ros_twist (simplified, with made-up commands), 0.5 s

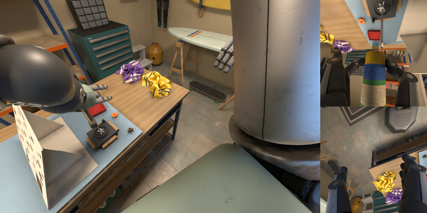R 346 -502 362, 0 0 -100, 0 100 0, 126, tips 0 -75 145, 23 74 147, 0 74 147, -23 74 147. L 522 53 269, 71 5 -70, -7 100 0, 40, tips 0 33 145, 23 -84 143, 0 -25 146, -23 -86 142. Base. Camera 121 -40 578, 57 -33 -75, -50 -87 0

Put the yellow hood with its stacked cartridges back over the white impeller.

right_twist: {linear: {x: 0.001, y: 0.000, z: 0.000}, angular: {x: 0.00, y: 0.00, z: 0.00}}
right_gripper: {position: 0.126}
right_thumb: {thumb_x: 0.000, thumb_y: 0.000, thumb_z: 0.000}
right_index: {index_x: 0.000, index_y: 0.000, index_z: 0.000}
right_middle: {middle_x: 0.000, middle_y: 0.000, middle_z: 0.000}
right_ring: {ring_x: 0.000, ring_y: 0.000, ring_z: 0.000}
left_twist: {linear: {x: -0.011, y: 0.027, z: -0.050}, angular: {x: -0.01, y: 0.00, z: 0.01}}
left_gripper: {position: 0.025}
left_thumb: {thumb_x: 0.000, thumb_y: 0.000, thumb_z: 0.000}
left_index: {index_x: 0.000, index_y: 0.000, index_z: 0.000}
left_middle: {middle_x: 0.000, middle_y: 0.000, middle_z: 0.000}
left_ring: {ring_x: 0.000, ring_y: 0.000, ring_z: 0.000}
cmd_vel: {linear: {x: 0.000, y: 0.000}, angular: {z: 0.000}}
